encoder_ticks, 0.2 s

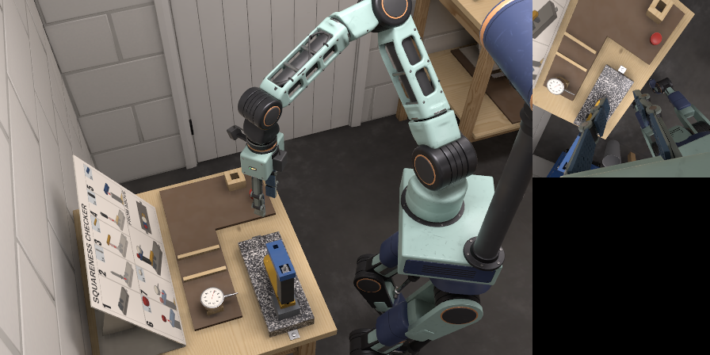R joints 53 41 92 113 -43 74 69, 420 94 202, -1 1 -100, -28 -96 0, 49. Torso joints 370. Base. Camera 242 964 1295, 13 -64 -75, -99 -16 -3
2653,2519,3090,3334,1560,2888,2838,49,370,0,0,2048

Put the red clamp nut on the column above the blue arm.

2684,2586,3094,3337,1487,2916,2650,49,369,0,0,2048
